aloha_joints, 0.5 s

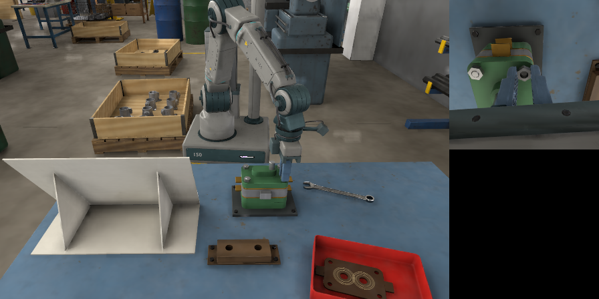R joints -16 25 18 100 -9 56 -62, 494 249 124, 0 0 -100, 99 16 0, 16. Torso joints 451. Base. Camera 1234 164 635, -86 -10 -51, -11 99 -1
[-0.274, 0.437, 0.317, 1.748, -0.158, 0.981, -1.082, 0.15, 0.451, 0.000, 0.000, 0.000]

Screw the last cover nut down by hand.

[-0.460, 0.422, 0.072, 1.747, -0.034, 0.976, 0.004, 0.00, 0.451, 0.000, 0.000, -0.001]
